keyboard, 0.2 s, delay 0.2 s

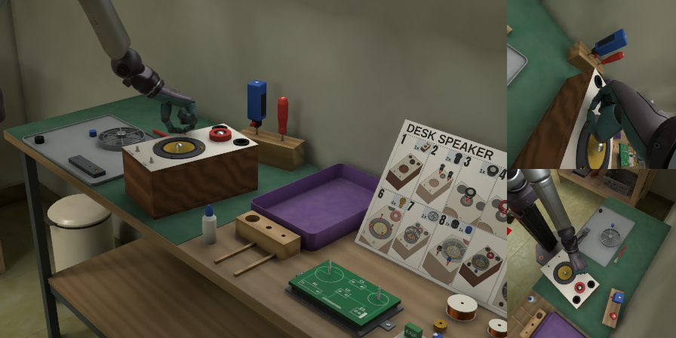R -173 685 1651, 23 93 -30, 86 -4 51, 0, tips 18 36 106, 19 54 108, 7 43 69, -10 41 61, -22 40 55. Base. Camera 821, 0 43 90, 100 -1 0

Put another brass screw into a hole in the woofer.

> r2 s1 q4
